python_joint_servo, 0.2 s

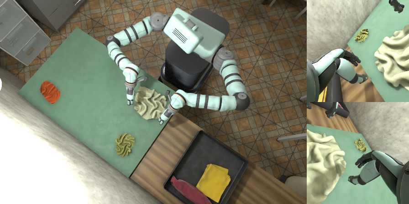R joints 100 55 -45 104 97 -104 77, 641 -89 86, 1 0 -100, 93 37 1, 38, tips 13 14 104, 17 64 105, 3 65 106. L joints 138 70 -97 112 98 -77 93, 630 130 85, 2 0 -100, -100 9 -2, 39, tips 12 -13 104, 18 -65 106, 3 -65 106. Torso joints 38. Base. Camera 823 202 1245, -20 -15 -97, -57 82 -1
right.servo_j([1.753, 0.966, -0.785, 1.824, 1.693, -1.819, 1.342])
right.gripper.move(0.038)
right.move_thumb(0.013, 0.014, 0.104)
right.move_index(0.017, 0.064, 0.105)
right.move_middle(0.003, 0.065, 0.106)
left.servo_j([2.408, 1.227, -1.698, 1.949, 1.706, -1.336, 1.630])
left.gripper.move(0.039)
left.move_thumb(0.012, -0.013, 0.104)
left.move_index(0.018, -0.065, 0.106)
left.move_middle(0.003, -0.065, 0.106)
torso.move(0.038)
base.move(0.000, 0.000, 0.000)

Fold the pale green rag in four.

right.servo_j([1.721, 0.914, -0.791, 1.805, 1.627, -1.772, 1.290])
right.move_index(0.017, 0.065, 0.105)
left.servo_j([2.413, 1.171, -1.736, 1.981, 1.653, -1.322, 1.728])
left.gripper.move(0.038)
left.move_thumb(0.013, -0.014, 0.105)
left.move_index(0.018, -0.065, 0.105)
